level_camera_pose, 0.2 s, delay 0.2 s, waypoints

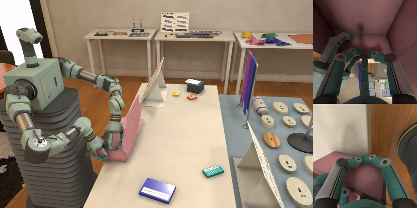R -303 924 1059, 39 92 0, -69 29 67, 3, tips 0 -8 145, 5 0 142, -14 7 144. L -254 859 1063, -10 86 -50, 94 25 24, 16, tips 0 16 146, 17 -8 149, -12 -8 146. Base. Camera 942, -1 48 87, 100 2 0
R424731515539592500431529567003t500500500i500500500m500500500 L436715516490586450594525524016t500500500i500500500m500500500 B500500500

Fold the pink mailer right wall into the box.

R424734515538593500431528566008t500518488i480491485m522489486 L437718516489586451594525523014t500500501i496500498m499500501 B500501500
